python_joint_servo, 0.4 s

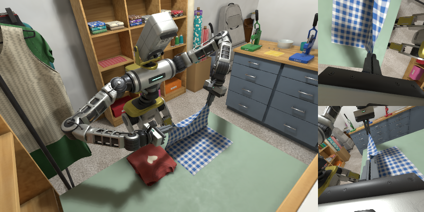R joints 49 72 -58 114 -30 54 -75, 369 -133 948, -4 97 -24, 99 1 -12, 2. L joints 132 44 -125 113 -51 72 -36, 369 154 958, -13 -19 -97, -99 -1 13, 2. Torso joints 322. Base. Camera 871 -527 1523, -68 47 -57, 60 79 -7
right.servo_j([0.864, 1.250, -1.014, 1.982, -0.522, 0.950, -1.303])
right.gripper.move(0.002)
left.servo_j([2.309, 0.772, -2.187, 1.973, -0.896, 1.258, -0.625])
left.gripper.move(0.002)
torso.move(0.322)
base.move(0.000, 0.000, 0.000)

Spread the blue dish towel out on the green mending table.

right.servo_j([0.965, 1.082, -1.059, 1.746, -0.630, 1.075, -1.181])
right.gripper.move(0.000)
left.servo_j([2.154, 0.666, -2.166, 1.699, -0.848, 1.314, -0.776])
left.gripper.move(0.000)
